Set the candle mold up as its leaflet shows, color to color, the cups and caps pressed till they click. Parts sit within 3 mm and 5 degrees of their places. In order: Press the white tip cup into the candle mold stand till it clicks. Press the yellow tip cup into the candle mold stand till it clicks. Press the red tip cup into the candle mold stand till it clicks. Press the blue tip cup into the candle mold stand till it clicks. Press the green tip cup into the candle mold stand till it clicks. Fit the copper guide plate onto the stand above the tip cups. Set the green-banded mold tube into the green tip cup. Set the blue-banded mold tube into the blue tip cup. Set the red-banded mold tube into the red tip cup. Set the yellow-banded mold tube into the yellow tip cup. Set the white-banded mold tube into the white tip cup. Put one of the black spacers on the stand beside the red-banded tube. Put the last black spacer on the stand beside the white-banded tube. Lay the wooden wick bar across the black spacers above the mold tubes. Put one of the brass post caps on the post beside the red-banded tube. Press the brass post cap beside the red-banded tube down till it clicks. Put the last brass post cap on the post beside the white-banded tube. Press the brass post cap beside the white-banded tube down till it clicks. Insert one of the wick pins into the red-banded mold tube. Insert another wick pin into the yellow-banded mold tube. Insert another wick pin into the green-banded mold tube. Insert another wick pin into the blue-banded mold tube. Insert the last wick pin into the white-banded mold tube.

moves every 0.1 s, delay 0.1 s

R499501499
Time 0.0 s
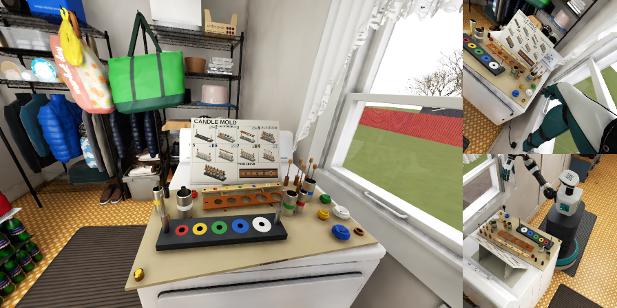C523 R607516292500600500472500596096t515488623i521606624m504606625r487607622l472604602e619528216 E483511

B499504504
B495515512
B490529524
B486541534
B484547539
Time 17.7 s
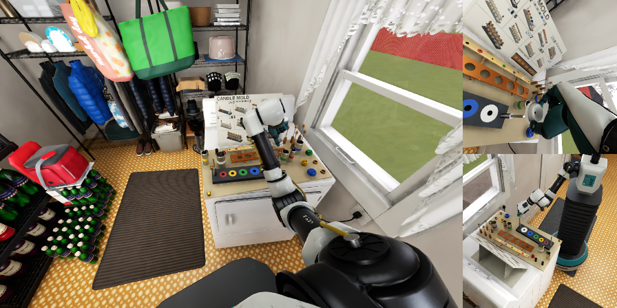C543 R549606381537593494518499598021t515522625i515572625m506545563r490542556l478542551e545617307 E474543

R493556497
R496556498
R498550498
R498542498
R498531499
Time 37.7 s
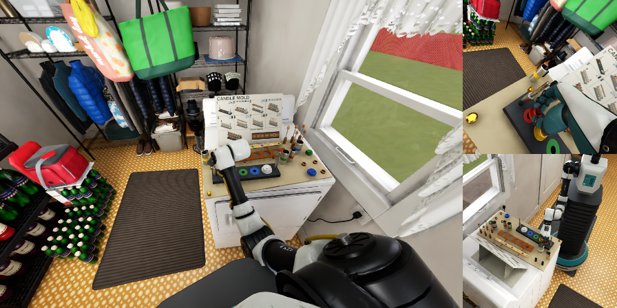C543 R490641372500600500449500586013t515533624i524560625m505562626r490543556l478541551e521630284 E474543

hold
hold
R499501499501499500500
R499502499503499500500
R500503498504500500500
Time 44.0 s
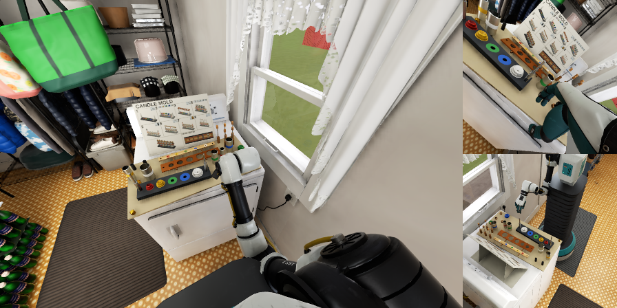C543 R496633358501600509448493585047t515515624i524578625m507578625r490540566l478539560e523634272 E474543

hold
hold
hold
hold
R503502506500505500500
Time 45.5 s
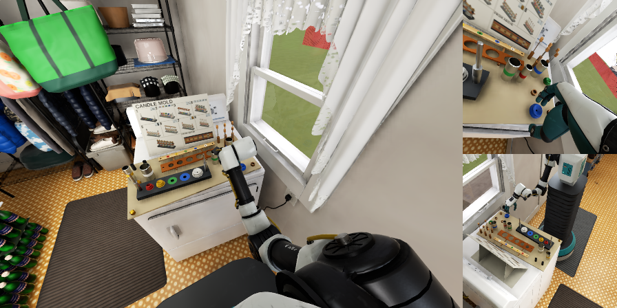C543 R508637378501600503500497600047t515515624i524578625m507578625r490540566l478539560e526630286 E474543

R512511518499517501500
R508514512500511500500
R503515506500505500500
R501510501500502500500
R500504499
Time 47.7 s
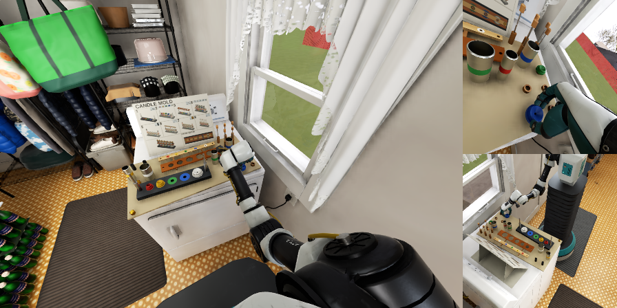C543 R514650386500600500524500597031t515523625i524568626m507570626r490540566l478539560e528629289 E474543

Rt502526492m499487495
Rt502522493r500500497l501500497
R499495498t502523493i498489497m500485495r500500497l501501497
R500483498t502522494
R501472491500501500500t502523493i498487496m500484494r500500497l500500498
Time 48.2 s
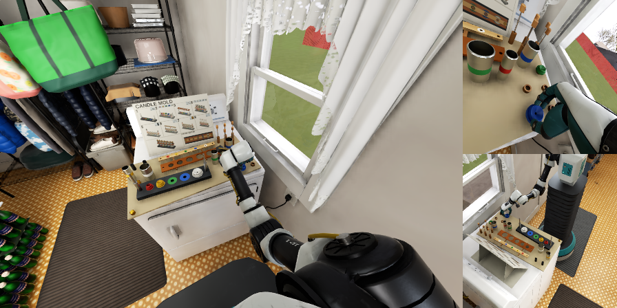C543 R514650386500600500524500597028t515525624i524568625m506570626r490540562l479539556e528629289 E474543

R503467479500504500500t503527491i498486496m499482493r500501497l500500498
R505475466500506500500t503522494i499488497m499485495l500500498
R506487457500508500500t503525492i498487496m500484493r500501498l500501498
R507499454500508500500t504529490i498485495m500483493r500501498
R506506459500508500500t503532488i497483495m500484493l500501499
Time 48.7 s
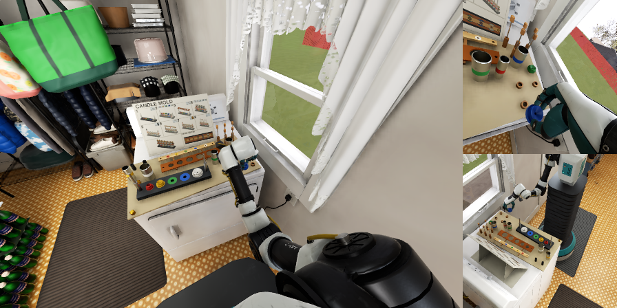C543 R516637374500600500532500595027t515525624i524567625m506567626r490541558l479540553e526631284 E474543

R505510470499506500500i498484495r500501499l500501499
R502512482t503529490i498486496m500486495r500501499
R501511491t503526492i498487496m500488495l500501499
R500506497500501500500t502523493i498489497m500489496r499501499
R499502499
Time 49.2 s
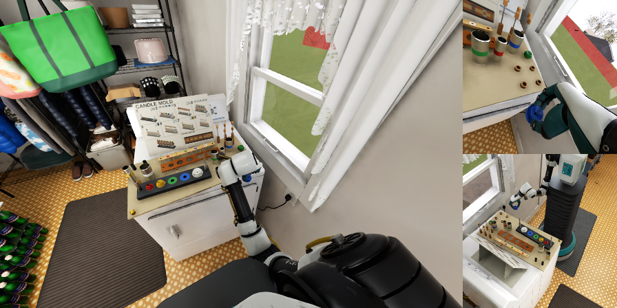C543 R518641361500600500539500592027t515525624i524567625m506567625r490542556l478541551e526635272 E474543

hold
hold
B500500501
B499499508
B496497521
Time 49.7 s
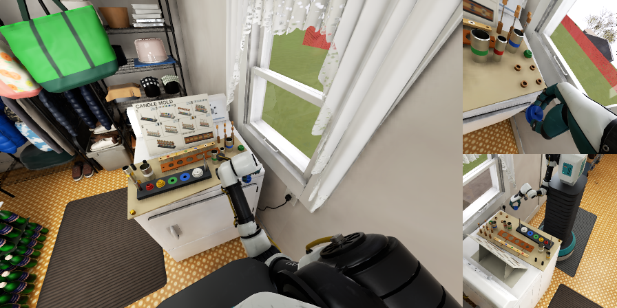C543 R518641361500600500540500592027t515525624i524567625m506567625r489543556l478542551e526635272 E474543

B493494536
B491492549
B490490560
B489489568
B488488573
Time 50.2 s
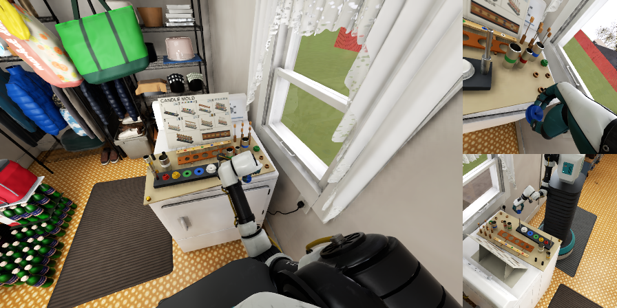C543 R518641361500600500540500592027t515525624i524567625m506567625r489543556l478542551e526635272 E474543

B487488575
B488488573
B489489567
B490491558
B492493546
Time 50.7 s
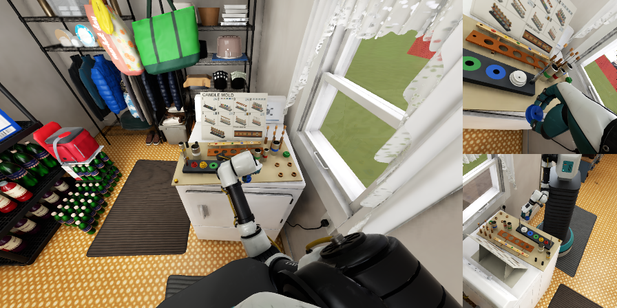C543 R518641361500600500540500592027t515525624i524567625m506567625r489543556l478542551e525635272 E474543

B494495533
B497497518
hold
hold
hold
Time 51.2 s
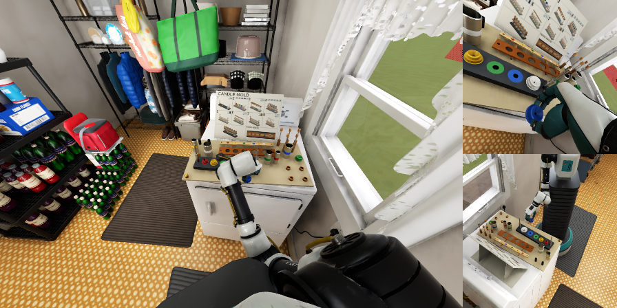C543 R518641361500600500540500592027t515525624i524567625m506567625r489543556l478542551e525635272 E474543

hold
Ri498488496
hold
hold
hold
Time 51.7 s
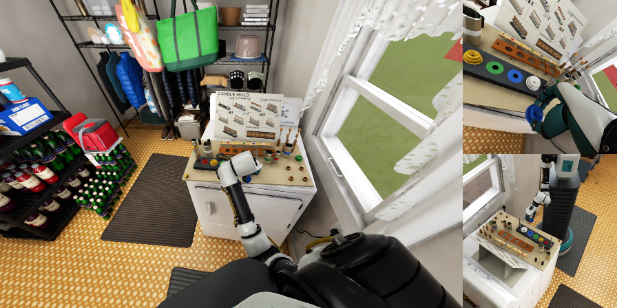C543 R518641361500600500540500592027t515525624i524567625m506567625r489543556l478542551e525635272 E474543

R493501511
R486501525
R479500538
R476500544
R476500543500500499500t502525492i497487496
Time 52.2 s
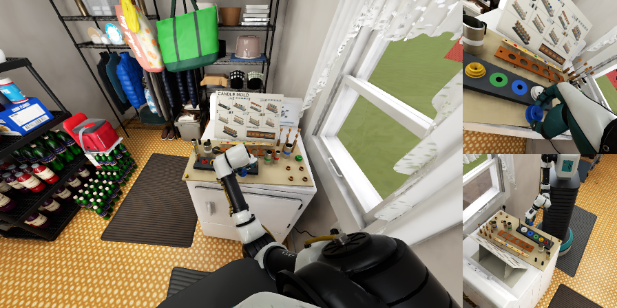C543 R512642372500600500540500592027t515525624i524567625m506567625r489543556l478542551e522632279 E474543

R479500538t503528490i497486495m500487495
R484500528t503531489i497484495m500486495
R490500519t503532488i498483494m500485494
R495500508
Rt503525492i498487496m500488496
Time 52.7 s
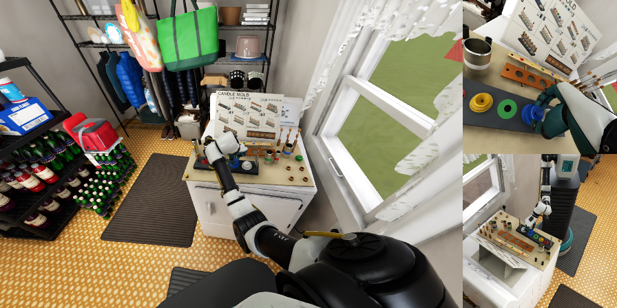C543 R504642388501600499540500592027t514525624i524567625m506567625r489543556l478542551e515623293 E474543

Rt503523493i498488496m500490496
Ri498488497
hold
hold
R499501500500500498500
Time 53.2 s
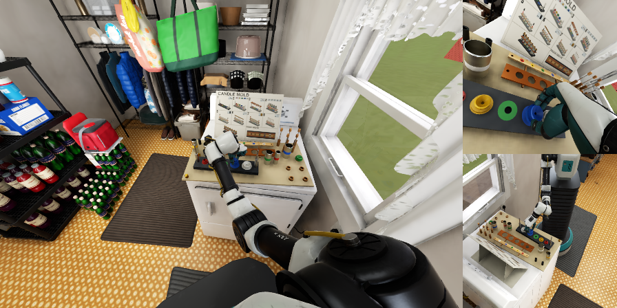C543 R504642388500600500540500592027t514525624i524567625m506568625r489543556l478542551e515623293 E474543

R499502500500500497500
R499503500500500496500
R500504499500499496500
R500504499500499496500
R500506499499500497500
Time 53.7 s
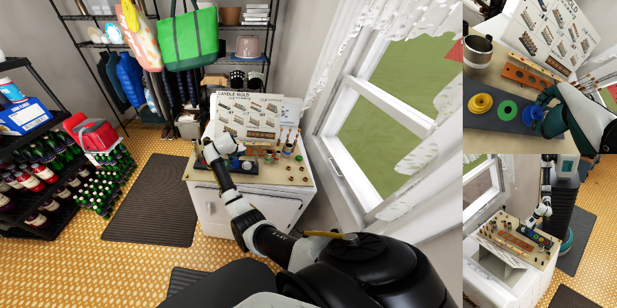C543 R504643388506600499539498592027t514525624i524567625m506568625r489543556l478542551e514622293 E474543

R499509499
R500513499500500499500
R500516499
R500517499
R499522499t504527492i498487496m500488497
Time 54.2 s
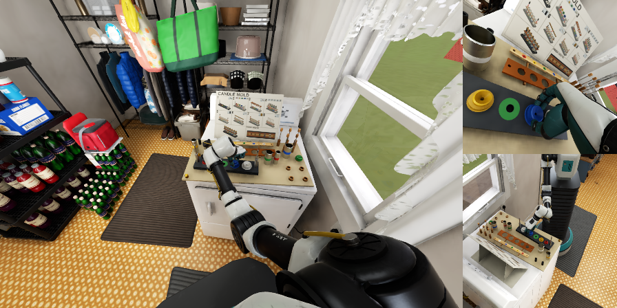C543 R504647389509600500540497592027t514525624i524566625m506567625r489543556l478542551e514623293 E474543

R499525499t504530490i498486496m499485495
Rt505533488i498485495m499484494
R500520499
R500512499
R500506499
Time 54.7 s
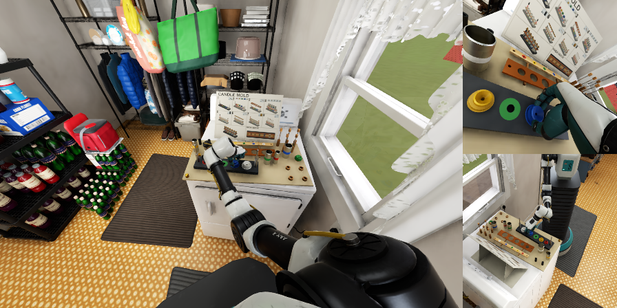C543 R504647391508600500540496592027t513525624i524566625m505567624r489543556l478542551e514623295 E474543

R500501498
R500499498
hold
R499499498t504530490i497487496m500486495
Rt504528491i498488496m500487495
Rt503523493i498490497m501489496
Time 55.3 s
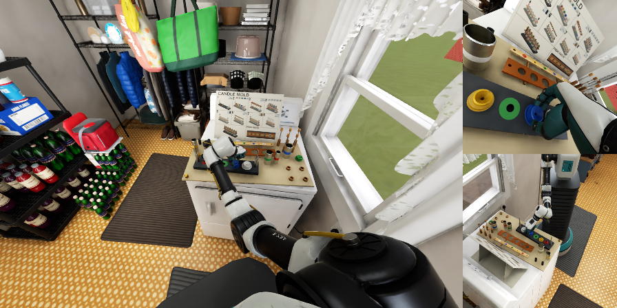C543 R504647388509600498539498592027t514525624i524566625m505567625r489543556l478542551e514623293 E474543

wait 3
R499499499
hold
Rt502524493i498488497m499487495
Rt503527491i498487496m499485494
Rt503531489i497485495m499484493
Rt502525493i498488497m500487495
Rt501508498i499496499m500496498
R500498498t500499500i500501500m500501500
Rt500497500i500503500m500503500
R500496498t500495500i500505500m500505500
R500485499t501490500i500510500m501510500r500498504l501498504
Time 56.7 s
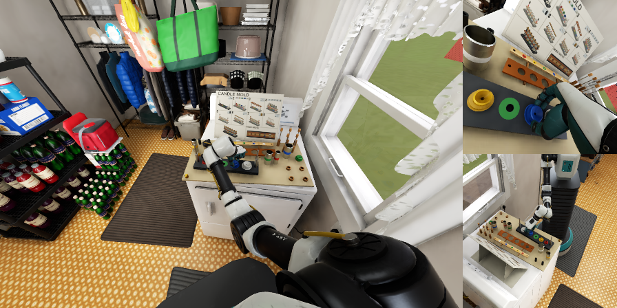C543 R504646388509600499539498592032t514522624i524569625m506570626r489543556l478542551e513623293 E474543

R502472500500501500500t501493500m501508500r500499504l500499503
R510461504500503500500t501496500i500505500m500504500r500498507l501498506
R521458509500505500500l500499503
R535469515500507501500r500500504l500500503
R545483520500509501500t500501501r500500502l500500502
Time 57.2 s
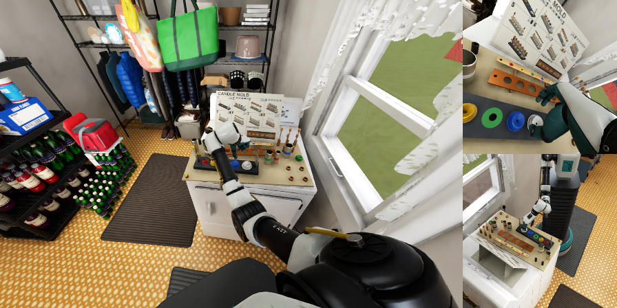C543 R510630391508600499544498590048t515515624i524578625m506578626r490540563l478539557e514619299 E474543

R551496521501511501500i499500500r500500502
R552500520501512501500t500501500
R553503518501512501500r500500502l501500501
R553503515501512501500
R555503512501512501500
